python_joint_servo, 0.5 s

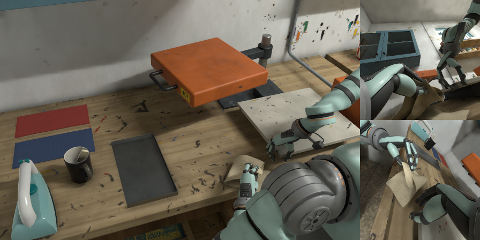R joints 95 40 -107 117 -146 43 -125, 381 5 59, -4 -5 -100, 56 83 -7, 24, tips 13 21 104, 18 57 106, 4 58 105. L joints 1 47 -54 114 49 53 -31, 351 112 68, 70 -66 -27, -44 -11 -89, 0, tips 13 -32 105, 18 -44 106, 3 -44 106. Torso joints 299. Camera -271 556 832, 75 -24 -61, -32 -95 -1
right.servo_j([1.659, 0.692, -1.865, 2.035, -2.549, 0.753, -2.178])
right.gripper.move(0.024)
right.move_thumb(0.013, 0.021, 0.104)
right.move_index(0.018, 0.057, 0.106)
right.move_middle(0.004, 0.058, 0.105)
left.servo_j([0.020, 0.821, -0.948, 1.993, 0.851, 0.922, -0.534])
left.gripper.move(0.000)
left.move_thumb(0.013, -0.032, 0.105)
left.move_index(0.018, -0.044, 0.106)
left.move_middle(0.003, -0.044, 0.106)
torso.move(0.299)

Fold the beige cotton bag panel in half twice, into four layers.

left.servo_j([0.019, 0.782, -0.966, 1.939, 0.749, 0.949, -0.579])
left.move_thumb(0.014, -0.044, 0.101)
left.move_index(0.017, -0.036, 0.103)
left.move_middle(0.004, -0.040, 0.104)
